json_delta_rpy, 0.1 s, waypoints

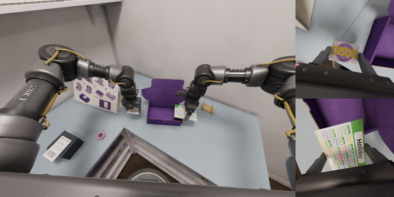R 514 -227 115, 0 0 -100, 99 -17 0, 106. L 518 122 104, 7 0 -100, -8 -100 0, 77. Base. Head 3 48. Camera 130 4 662, 67 3 -74, 5 -100 0

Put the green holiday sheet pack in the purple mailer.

{"right": {"position": {"x": 24.3, "y": 111.4, "z": -10.0}, "rotation": {"roll": -0.2, "pitch": -0.2, "yaw": 6.5}, "grip": 0.88}, "left": {"position": {"x": -0.5, "y": 0.0, "z": 0.3}, "rotation": {"roll": 0.0, "pitch": -0.1, "yaw": 0.4}, "grip": 0.61}, "head": {"pan": 0.2, "tilt": 0.0}}
